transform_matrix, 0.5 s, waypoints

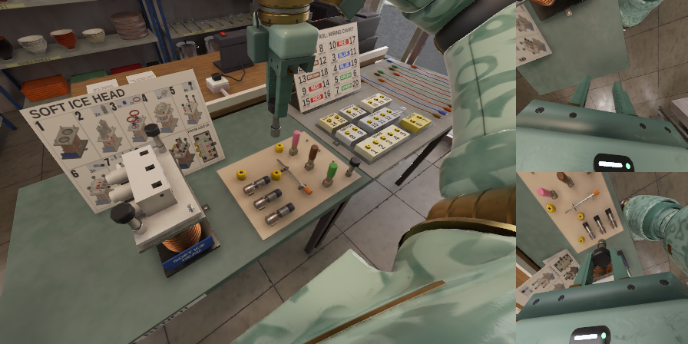R 394 -239 330, 0 -1 -100, -97 25 0, 29. L 403 275 330, 0 0 -100, -85 52 0, 40. Base. Camera 150 -42 516, 54 -35 -76, -54 -84 0
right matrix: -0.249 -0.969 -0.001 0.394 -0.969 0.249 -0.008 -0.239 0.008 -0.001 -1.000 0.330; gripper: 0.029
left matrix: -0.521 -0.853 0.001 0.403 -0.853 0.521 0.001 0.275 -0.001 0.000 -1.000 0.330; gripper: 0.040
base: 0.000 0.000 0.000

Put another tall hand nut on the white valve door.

right matrix: -0.249 -0.969 0.001 0.447 -0.969 0.249 0.001 -0.050 -0.001 0.000 -1.000 0.329; gripper: 0.019
left matrix: -0.521 -0.853 0.000 0.403 -0.853 0.521 -0.001 0.275 0.000 -0.001 -1.000 0.330
